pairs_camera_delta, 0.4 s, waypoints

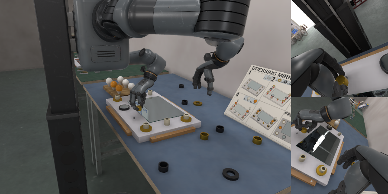R 238 -35 916, -1 93 36, -35 -34 87, 68, tips 17 4 124, 27 89 125, 6 89 124, -13 41 67. L -36 44 1050, -2 94 34, 70 -23 67, 20, tips 16 -25 124, 25 -61 125, 6 -62 125, -14 -43 56. Base. Camera 507, 1 -93 -36

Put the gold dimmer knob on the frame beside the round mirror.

R: position x=+0 y=+0 z=+0 grip=+1 thumb thumb_x=+0 thumb_y=+0 thumb_z=+0 index index_x=+0 index_y=+0 index_z=+0 middle middle_x=+0 middle_y=+0 middle_z=+0 ring ring_x=+0 ring_y=+0 ring_z=+0 | L: position x=-12 y=+15 z=-24 rotation rx=-0.2 ry=+9.0 rz=+3.5 grip=-15 thumb thumb_x=+2 thumb_y=-15 thumb_z=-3 index index_x=-1 index_y=+8 index_z=-2 middle middle_x=+0 middle_y=+6 middle_z=-2 ring ring_x=+0 ring_y=+0 ring_z=+0 | base forward=+0 left=+0 turn_left=+0.0
